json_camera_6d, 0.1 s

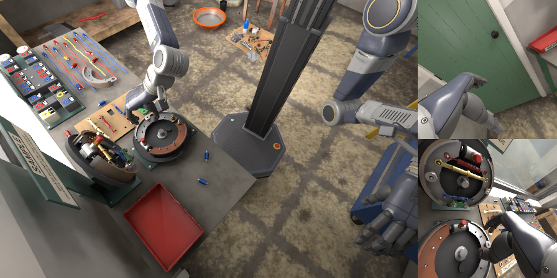R -207 -66 642, -2 48 88, -99 8 -6, 46, tips 15 16 124, 23 77 126, 6 77 125, -10 40 66, -22 39 59. L 358 186 449, -19 66 72, 55 -53 64, 96, tips 15 12 123, 21 -106 124, 4 -106 125, -13 -107 122, -28 -104 102. Base. Camera 640, 2 -48 -88
{"right": {"position": [-0.207, -0.066, 0.642], "rotation": [0.101, 0.875, -0.473, -0.995, 0.081, -0.063], "gripper": 0.046, "thumb": [0.015, 0.016, 0.124], "index": [0.023, 0.077, 0.126], "middle": [0.006, 0.077, 0.125], "ring": [-0.010, 0.040, 0.066], "little": [-0.022, 0.039, 0.059]}, "left": {"position": [0.358, 0.186, 0.449], "rotation": [-0.810, -0.523, 0.265, 0.554, -0.534, 0.638], "gripper": 0.096, "thumb": [0.015, 0.012, 0.123], "index": [0.021, -0.106, 0.124], "middle": [0.004, -0.106, 0.125], "ring": [-0.013, -0.107, 0.122], "little": [-0.028, -0.104, 0.102]}, "base": [0.000, 0.000, 0.000]}

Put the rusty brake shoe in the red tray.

{"right": {"position": [-0.189, -0.055, 0.637], "rotation": [-0.056, 0.877, -0.477, -0.998, -0.057, 0.012], "gripper": 0.045, "thumb": [0.015, 0.017, 0.124], "index": [0.023, 0.077, 0.126], "middle": [0.006, 0.078, 0.125], "ring": [-0.010, 0.040, 0.065], "little": [-0.021, 0.040, 0.059]}, "left": {"position": [0.358, 0.186, 0.449], "rotation": [-0.810, -0.523, 0.265, 0.554, -0.534, 0.639], "gripper": 0.096, "thumb": [0.015, 0.012, 0.123], "index": [0.021, -0.106, 0.124], "middle": [0.004, -0.106, 0.125], "ring": [-0.013, -0.107, 0.122], "little": [-0.028, -0.104, 0.102]}, "base": [0.000, 0.000, 0.000]}
